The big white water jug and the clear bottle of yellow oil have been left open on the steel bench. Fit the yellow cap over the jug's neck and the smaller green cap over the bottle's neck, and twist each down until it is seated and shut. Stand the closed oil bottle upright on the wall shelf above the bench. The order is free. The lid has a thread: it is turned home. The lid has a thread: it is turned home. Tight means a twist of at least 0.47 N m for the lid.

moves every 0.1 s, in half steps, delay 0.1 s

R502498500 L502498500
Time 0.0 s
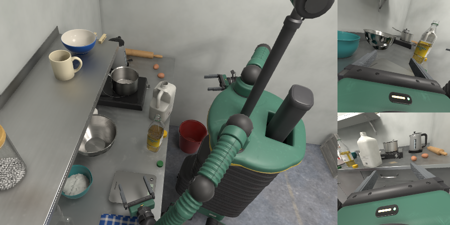C547 R602766579401508489488491599110e671685568 L489766382460507592592499540110e555698344

B502500506
B508499520
B515497537
B521496551
B524496558
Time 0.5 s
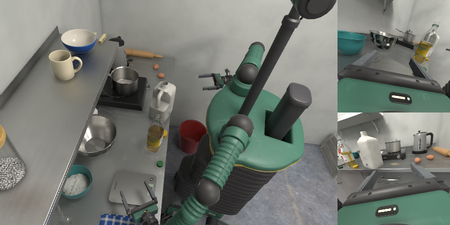C547 R584766578403508479478491597110e654685574 L492766371451507587587499549110e561698340

B524496558
B521497551
B516498538
L504496496 B508499520
hold
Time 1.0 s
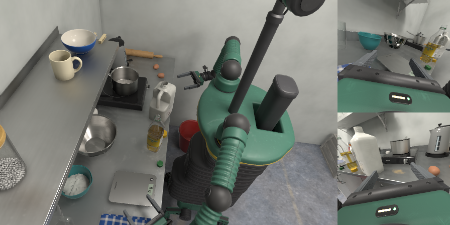C547 R554767574407509463462491592110e624685581 L496766355438507578578499562110e570698335

hold
hold
hold
hold
R498498500
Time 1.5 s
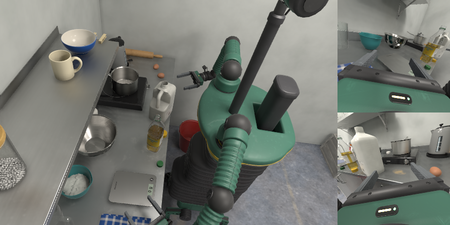C547 R555766574407508463463491592110e625685581 L496766355438507578578499562110e570698335

hold
hold
hold
hold
R492484503508500501460
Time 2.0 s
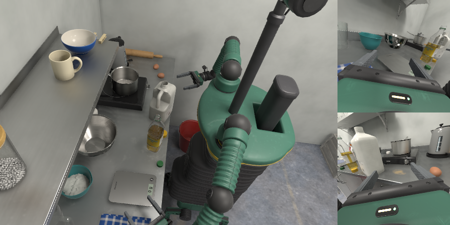C547 R554766574407508463463491592110e625685581 L497766355438507578578499562110e570698335

R483466508518498500500
R468440515534496500500
R454418519548494501500
R444402516556490502500
R439396510558486502500
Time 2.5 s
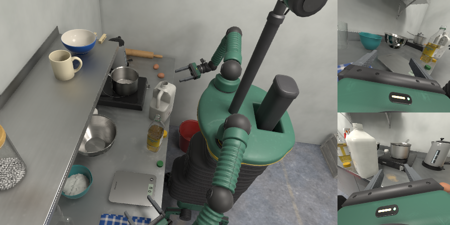C547 R545750578409521464459461582070e621662580 L497766355438507578578499562110e570698335

R437394504558484502500
R436396497558484502500
R437398489558482502500
R438398479556478502500
R437400471556476500500
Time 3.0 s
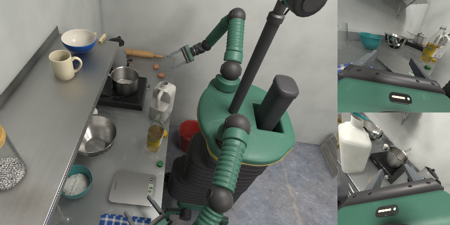C547 R528723576415540466448427544070e612631565 L496766355438507578578499562110e570698335

R435404463554476500500
R437408451554474502500
R438412443552470501500
R441420434550468499500
R443428426551468497500
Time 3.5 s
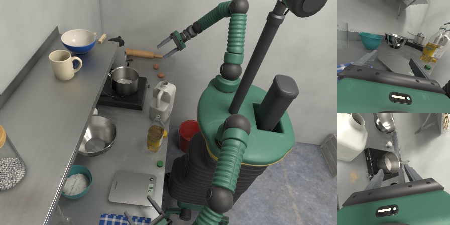C547 R509699561425559470442420485070e602611540 L496766355438507578578499562110e570698335

R447438414551466497500
R450446404548464499500
R456458397546460499500
R463472392545460497500
R472490386543458494500
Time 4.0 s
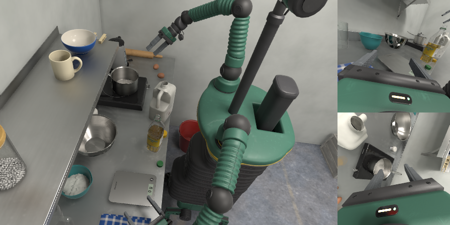C547 R496689534437574476454440435070e599604516 L496766354438507578578499562110e570698335

R480506385541458494500
R490524386539456494500
R499538389539454494500
R511554395537452492500
R518568401535452492500
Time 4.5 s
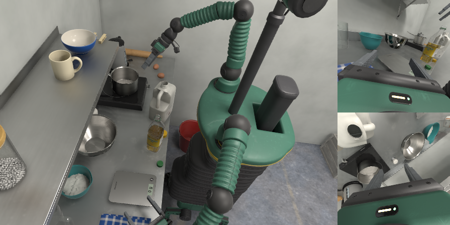C547 R494697507451585481481468407070e596604510 L496766354438507578578499562110e570698335

R527580412533450491500
R534588421531450491500
R541596432529448489500
R544600440529446487500
R549604451528446487500
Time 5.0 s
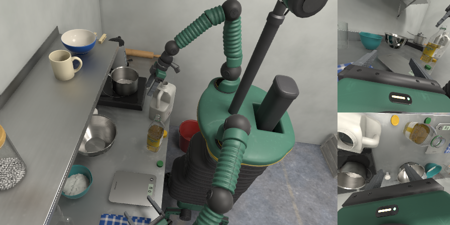C547 R503724485470594488530497405070e581608515 L496766355438507578578499562110e570698335

R553604457524446486500
R556606466522446486500e417540483
R557608472522444486500
R559608478518444486500
R560608482516444484500
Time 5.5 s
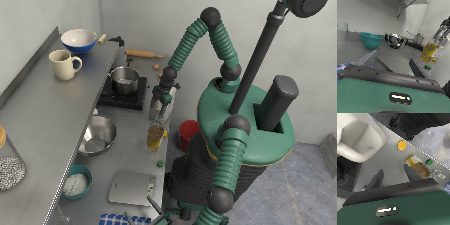C547 R515751477486599494569506428070e560619509 L496766354438507578578499562110e570698335

R560604488514446483500
R555596492512450485500
R543572496507462489500
R528544499505476492500
R516520502502488496500
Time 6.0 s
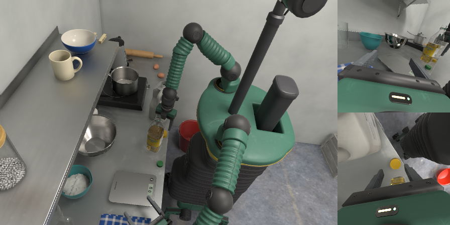C547 R527773474499600500592501460070e545633501 L496766354438507578578499562110e570697335

hold
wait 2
R502496502
hold
R504494504
hold
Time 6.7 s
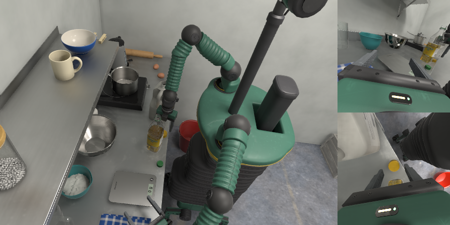C547 R528773474500600500592500461070e545634501 L496766354438507578578499562110e570698335

hold
hold
R502508500
R500522498
R500542496
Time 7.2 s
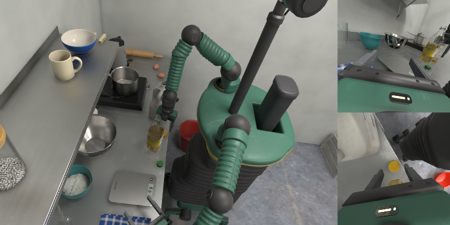C547 R528777474500600500592500461070e544635500 L496766354438507578578499562110e570698335

R500558498
R502558500
R502548502e483540470
R502528502
R502510502
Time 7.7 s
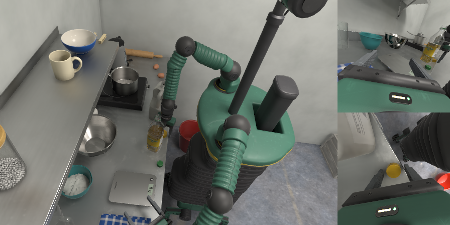C547 R527789473500600500592500461070e539645492 L496766354438507578578499562110e570697335

hold
hold
hold
R502498502500500500460
R502498502500500500460
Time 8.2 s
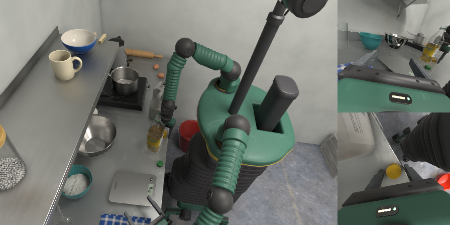C547 R527789473500600500592500462069e539646491 L496766354438507578578499562110e570697335

R502498502498500500460
R504498500498500500460
R504498500500500500490
R504498500500500500490
R502498502500500500490
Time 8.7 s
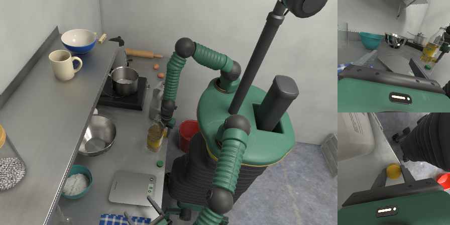C547 R527789473500600500592500462046e539646492 L496766354438507578578499562110e570697335

hold
hold
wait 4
R504498500
hold
hold
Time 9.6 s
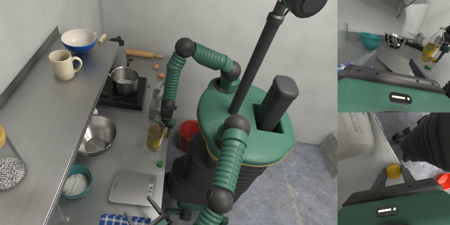C547 R528789473500600500592500462046e539646492 L496766354438507578578499562110e570697335

hold
R510488505500494500500 L494496516496502500460
R517474508500488502500 L483494530494506499460
R527448515500476502500 L472490559488514499460
R532422519500464500500 L467488585482518498460
R530400523500454498500 L467484607480522498460
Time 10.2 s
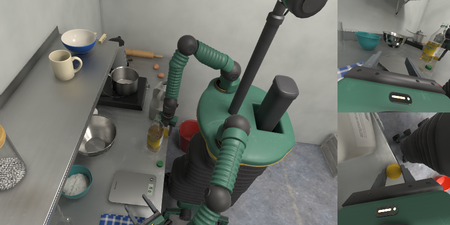C547 R531782475499600500596501473046e544636495 L492766363443512582582502557066e564691336

R523388527500450498500 L472480618478524498460
R513382528500448498500 L478480620478524498470
R503380526500448498500 L482480619478524498500
R497382528500448498500 L486482617480526498500
R491382529500448498500 L488480617480526498500
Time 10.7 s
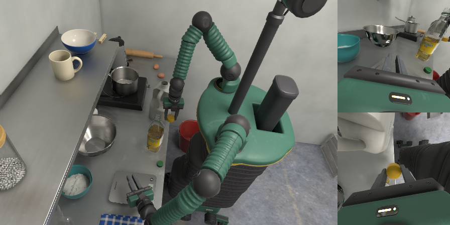C547 R534749482499600500597501523046e563618518 L485761396464531588593510534014e550674344

R484384535500446498500e580466561 L490480616482526498500
R482386542498446498500e577476556 L490480616482526498500
R478392556498448498500e573484552 L492482618482526498500
R481402568500448500500e565492551 L494482620482528498500
R485422585500448500500e556504560 L498484620482528498500
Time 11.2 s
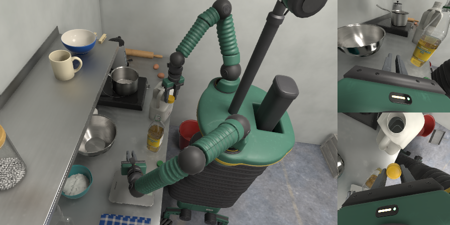C547 R529722494499600500576500565046e584611531 L482757427486545588599512509014e536662360

R492444596500452500500 L498484618484528498500
R501470591500460498500 L500484619486528499500
R507488571500470498500 L502484619486528499500
R506498543500482500500 L504488617486528499500
R504498519500492500500 L504488615486528499500
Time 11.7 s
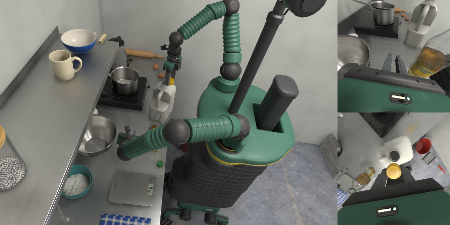C547 R529715512500600500552500585046e594615545 L482755455507556583598510484014e525657384

R504498504 L508490613486528499500
L510492614488528497500
L514496616490528497500
L516500614490528497500
L521504609490528497500
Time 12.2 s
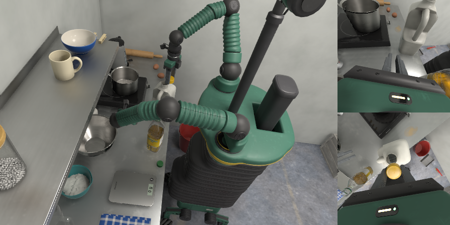C547 R529715513500600500551500586046e594615545 L485754486530564571591505458014e520662412

L522508597492526497500
L521510571494520497500
L516508544496512500500
L508502517
hold
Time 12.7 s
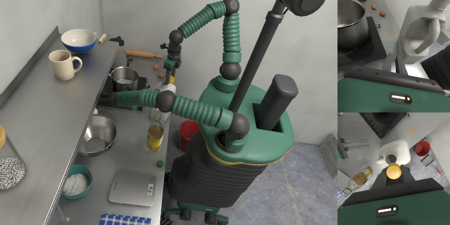C547 R529715514500600500551500586046e594615545 L489756506543567560581499442014e521674430

hold
L502496496502500500500
L502498498
hold
hold
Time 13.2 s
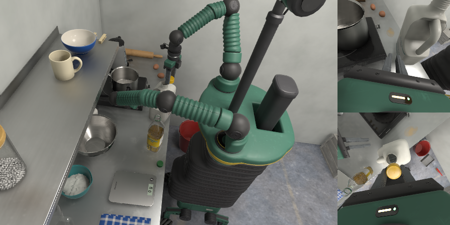C547 R529715514500600500551500586046e594615545 L489756505543567560581500442014e521675429

hold
hold
R503496494 L505494494
L505492494
hold
R504496496
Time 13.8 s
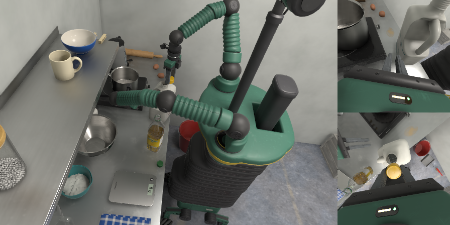C547 R529715513500600500551500586046e594615545 L490756505543567561581500442014e521674429

hold
hold
R496498502 L508500499
R487502507 L514502499
R477510512 L522510504
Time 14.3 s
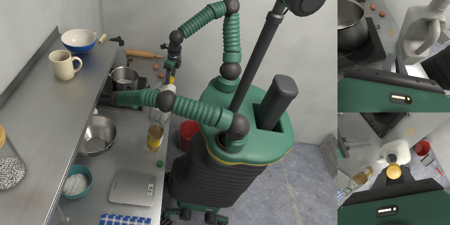C547 R528715514500600500551500586046e592616545 L491756505543567560581500442014e521673429

R468520515 L527518511
R475524511502498502500 L528524519
R485526507 L528526523
R498520502 L526524521
R502512496 L520520518
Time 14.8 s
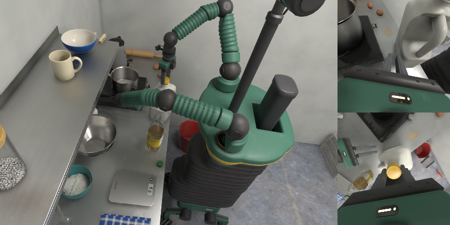C547 R522722517500600500550500587046e586619547 L497763510543567560581500442014e521674431

R502506496 L513512511
R502506496 L506504505
L502500498
hold
L500498498
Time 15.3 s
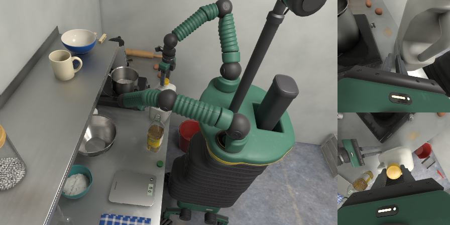C547 R522722517500600500550501587046e586619548 L499765512543567560581500442014e522675432

hold
hold
hold
hold
R504494498
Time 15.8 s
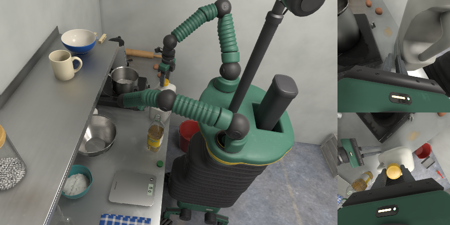C547 R522723517500600500550500587046e585619547 L499765512543567560581500442014e522675432

hold
hold
hold
hold
R502502496 L504496496
R502508496
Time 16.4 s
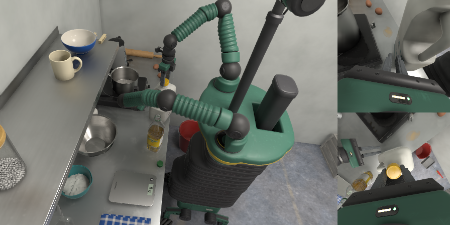C547 R522723517500600500550500587046e585619548 L499765512543567560581500442014e522675432

R502512498500502500500 L507496495
R502512498500506500500
R502508498500524500500 L507498495
R504502498500548500500
R504502498500578500500
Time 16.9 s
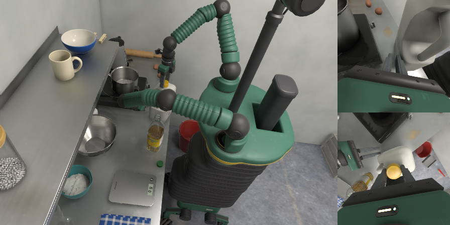C547 R522726517500600500560500580046e584618546 L499765512543567561582500442013e522674431

R504502498500600500500
R502502498500610500500
R502502498500614500500
R502502498500614500500
R502502498500614500500
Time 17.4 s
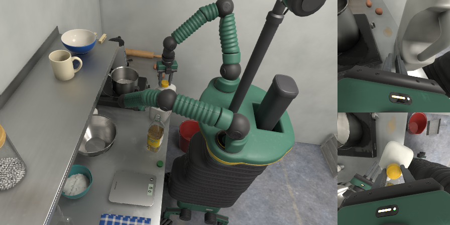C547 R523726517500600500600500502046e584612534 L499765512542567561582500443013e522674431

R502502498500614500500e495490467
R502502498500614500500
R502502498500614500500
R502502498500614500500
R500502498500614500500
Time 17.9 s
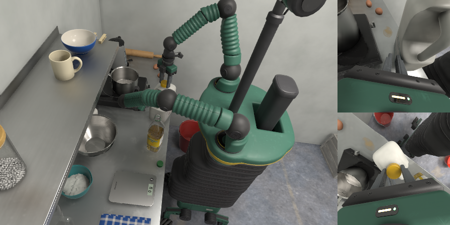C547 R523726517500600500554500416046e584609524 L499765512542567561582500443013e522674431

R500502498500614500500
R500502498500614500500e493498487
R500502498500614500500
R500502498500614500500
R500502500500614500500
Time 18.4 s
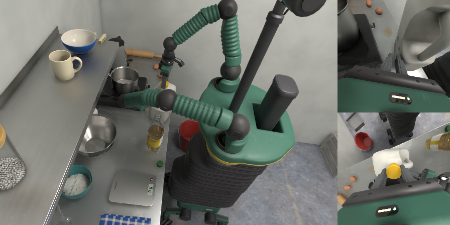C547 R523727517500600500448500415046e583608519 L499765512542567561582500443013e522674431

R500502500500614500500
R500502500500614500500
R502502500500614500500
R502502500500612500500
R502502500500602500500e494502497
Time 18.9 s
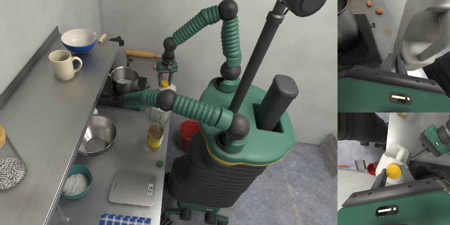C547 R523727517500600500401500490046e583607515 L499765512542567561582500443013e522674431

R502502500500588500500
R502502500500572500500
R502502500500560500500
R502500500500554500500
R502500500500552500500
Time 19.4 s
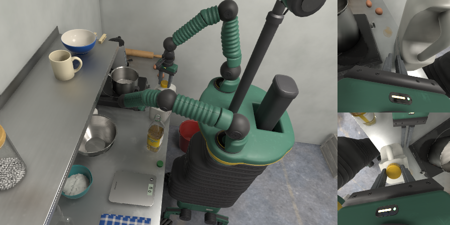C547 R522727517500600500416500555047e582607514 L499765512542567561582500443013e522674431

R502500500500544500500
R500500500500532500500
hold
hold
hold
